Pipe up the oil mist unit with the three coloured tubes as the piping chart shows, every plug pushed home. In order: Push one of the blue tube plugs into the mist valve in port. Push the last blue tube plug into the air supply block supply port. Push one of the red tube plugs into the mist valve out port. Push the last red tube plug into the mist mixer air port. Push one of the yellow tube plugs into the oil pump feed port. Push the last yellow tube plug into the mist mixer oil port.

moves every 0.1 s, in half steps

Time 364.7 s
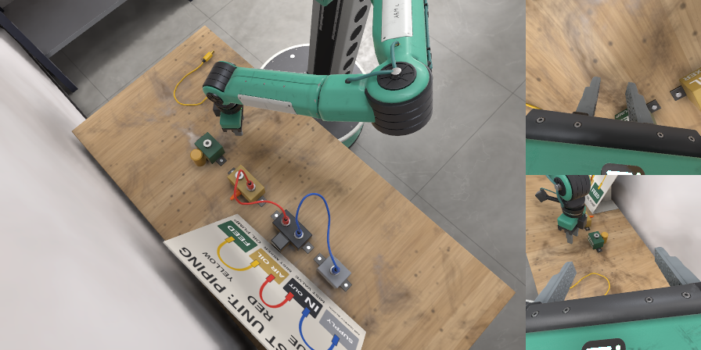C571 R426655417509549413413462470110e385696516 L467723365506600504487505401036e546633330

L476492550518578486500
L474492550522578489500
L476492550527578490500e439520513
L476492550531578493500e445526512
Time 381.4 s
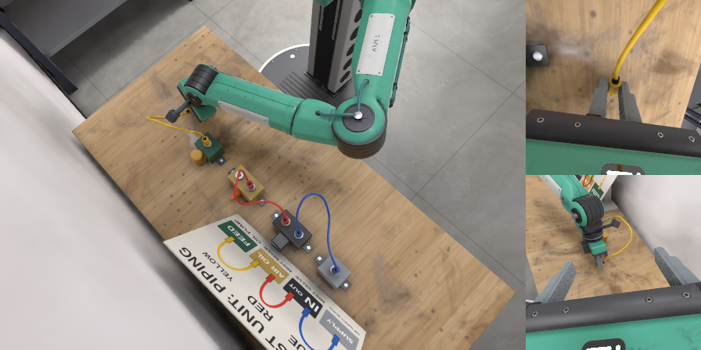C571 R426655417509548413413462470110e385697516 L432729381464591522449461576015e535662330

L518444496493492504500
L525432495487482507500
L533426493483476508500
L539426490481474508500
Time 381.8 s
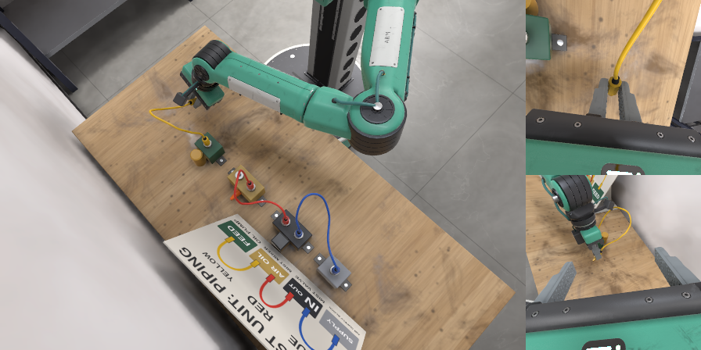C571 R426655417509548413413462469110e385697516 L437715379458590510442465573015e541653329

L542428485479474508500
L545432480479474506500
L546438476479474506500
L548444467477472507500
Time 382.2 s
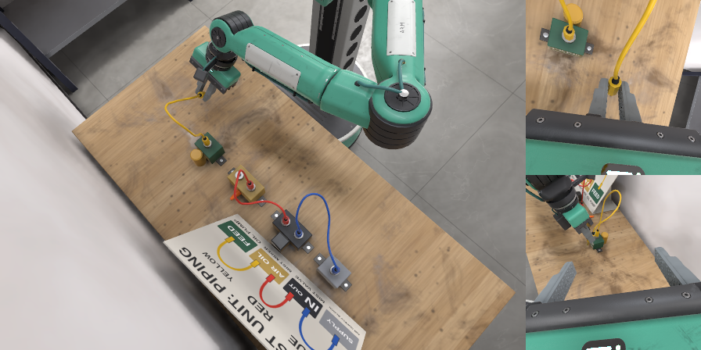C571 R426655417509548413413462470110e385697516 L446700375453587487430472565015e547644328

L549454461477472505500e525464501
L550462455476474503500
L548474447476474503500
L545484441474474503500
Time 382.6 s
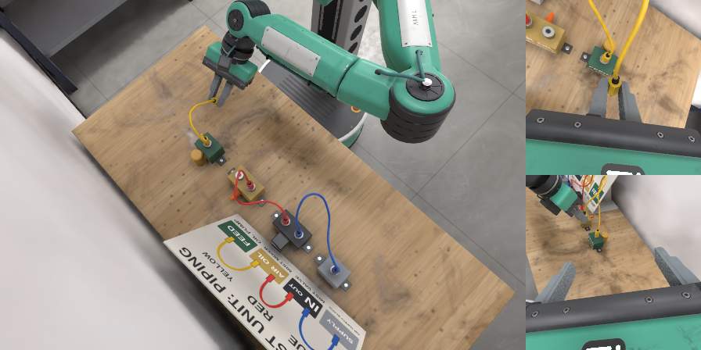C571 R426655417509548413413462470110e385697516 L457692365455581462418480554015e554638328

L542496436474474501500
L541508432475474499500
L536518427475476499500e512508499
L529526426473476499500e500512500
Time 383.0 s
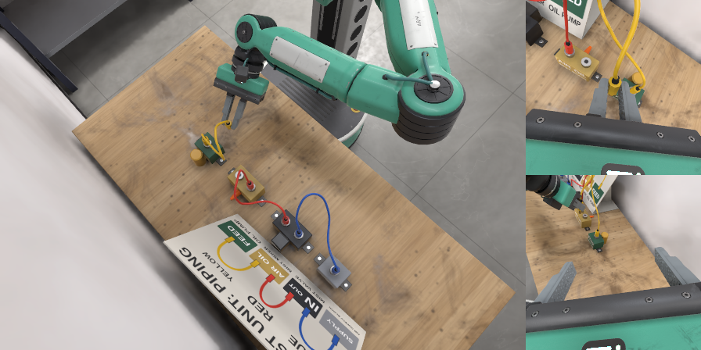C571 R426655417509548413413462470110e385697516 L466695347465570437409490539015e559639328

L524536430473476498500e487518499
L519542435474476495500
L510544443477480497500
L505542454483486497500
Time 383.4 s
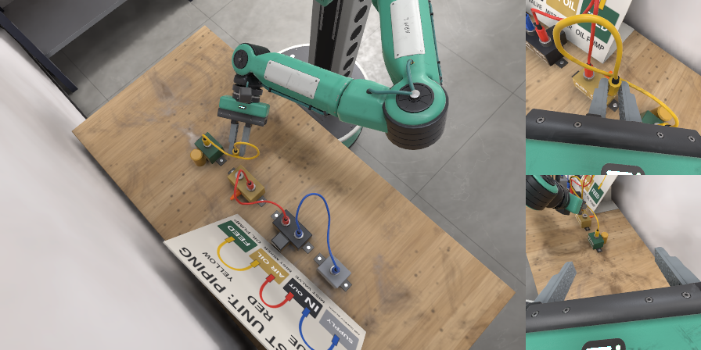C571 R426655417509549413413462470110e385697516 L469704333479558421403498525015e555644327

L500534469491492498500
L499524484496496499500
L499514494
hold
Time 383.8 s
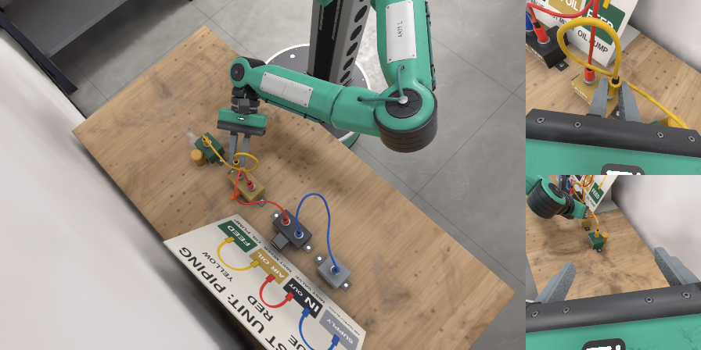C571 R426655417509548413413462470110e385697516 L468709329481555419403500522015e553647327

hold
hold
L502506491498500500500
L503514483496500501500
L505516485
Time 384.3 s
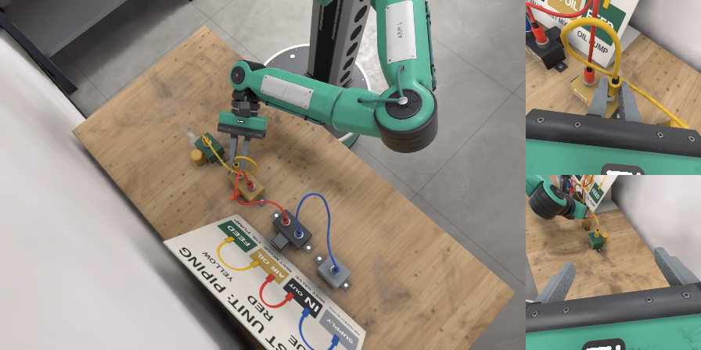C571 R426655417509548413413462470110e385697516 L468710328481554418403500522015e553648327

L504516491
L502514498
L500510502
L500510502
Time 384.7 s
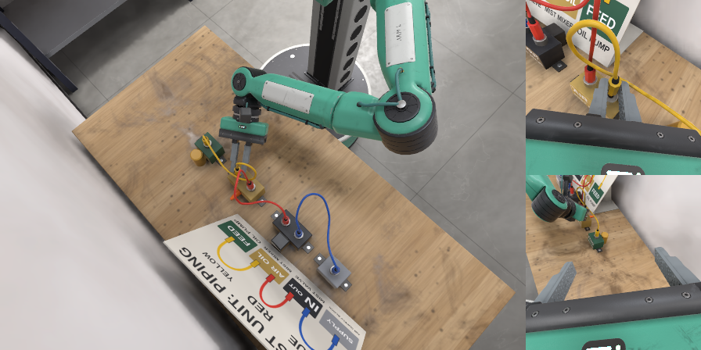C571 R426655417509548413413462470110e385697516 L468714326481554418403500523015e553649327

L502512500
L502514500
L502520500
L502526498
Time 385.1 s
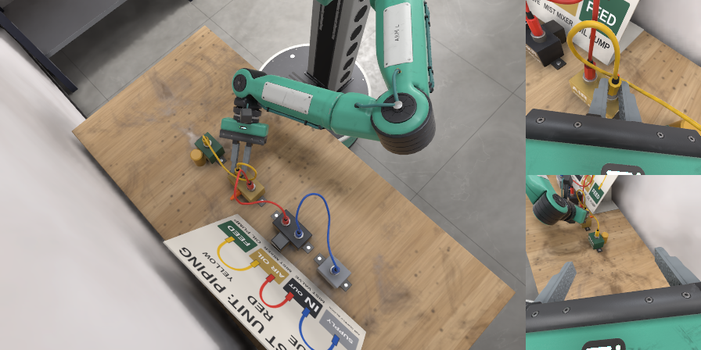C571 R427655418509548413413462470110e385697516 L468716327481553417403499522015e552651327

L502520500
L502520500
L502522498
hold
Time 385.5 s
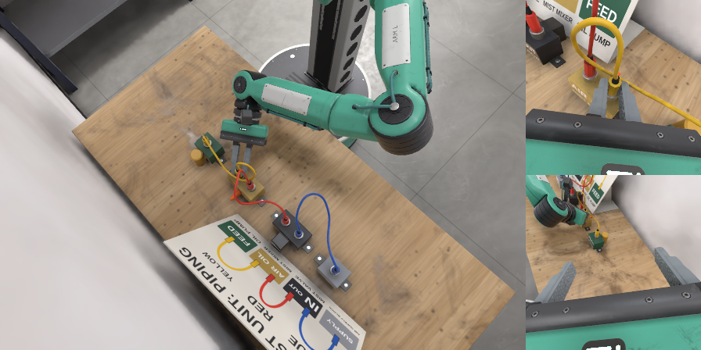C571 R426655418509548413413462470110e385697516 L468718327481552417403500522015e551652327

L502512500
L502506500
L502502500
L502498500
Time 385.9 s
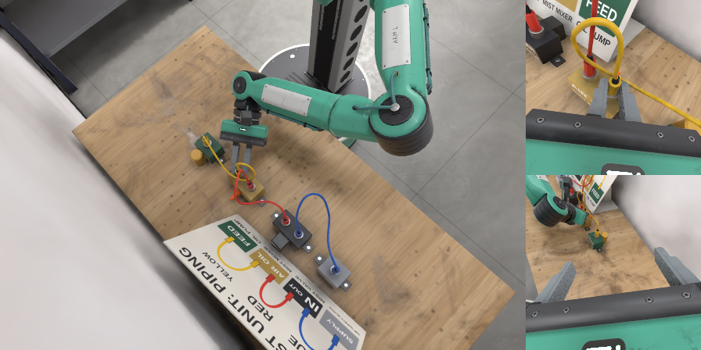C571 R426655417509548413413462470110e385697516 L468718327481553418403500522015e552652327

L502496500
hold
hold
L502496500498500500521
hold
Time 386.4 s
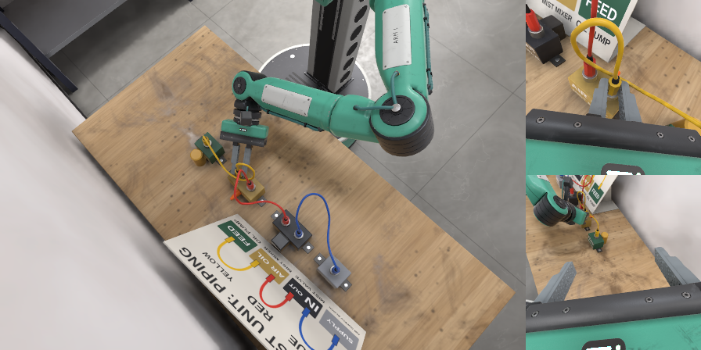C571 R426655417509548413413462470110e385697516 L468718327481554418403500523017e552651327

hold
hold
L504492507
L506482519
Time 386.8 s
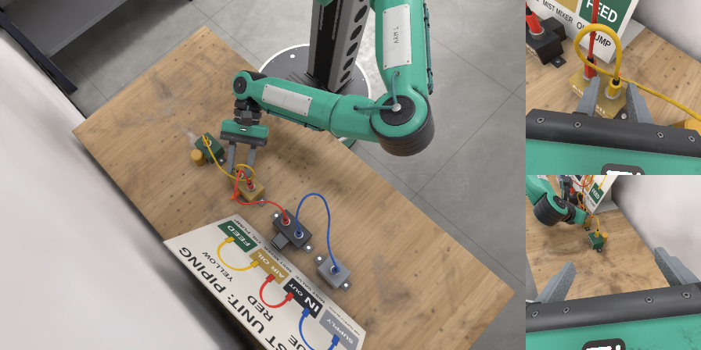C571 R426655417509548413413462469110e385697516 L469717327481554418403500523036e552651327

L509468533
L509452545
L510436547504504499500
L511426545508512498500
